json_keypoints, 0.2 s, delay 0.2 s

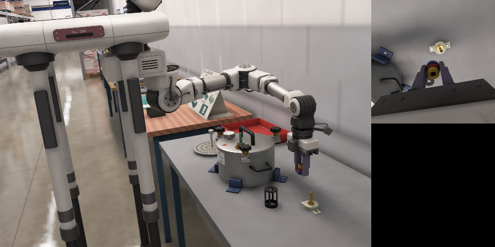R 620 -296 132, -1 0 -100, 0 -100 0, 31. Base. Camera -26 -1242 660, 25 92 -29, 95 -29 -9
{"arm": {"points": [621.1, -296.7, 252.1, 620.4, -270.8, 132.2, 620.3, -321.6, 132.0]}, "base": [0.0, 0.0, 0.000]}

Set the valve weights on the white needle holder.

{"arm": {"points": [632.9, -326.2, 231.8, 633.2, -315.7, 111.8, 633.2, -335.7, 111.8]}, "base": [-0.1, 0.0, 0.000]}
